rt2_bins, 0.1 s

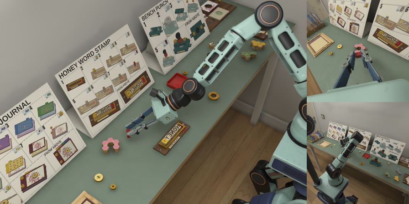R 579 355 109, 56 57 -60, 75 -66 6, 23. Base. Camera 12 1038 1175, 39 -57 -72, -82 -57 1

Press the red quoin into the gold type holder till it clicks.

0 117 108 128 128 127 145 231 128 128 128
